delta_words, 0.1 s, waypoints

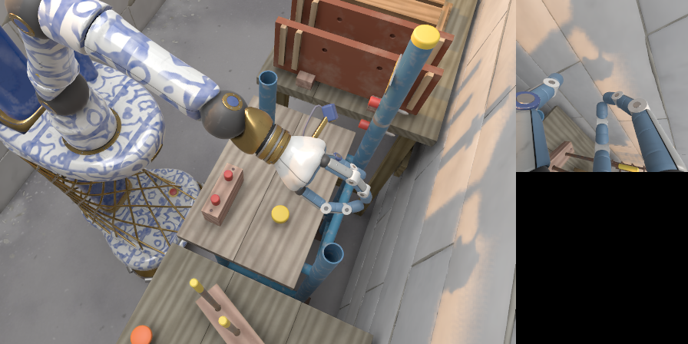R 159 574 225, 85 34 -41, -20 -50 -84, 44, tips 0 -70 147, 9 5 147, -9 5 147. Base. Camera 1869, -1 90 43, 100 1 0

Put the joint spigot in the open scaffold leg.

R right 14 down 18 away 11 tipaway 1 ccw 6 tipleft 2 close 1i500500500m500500500 B500500500
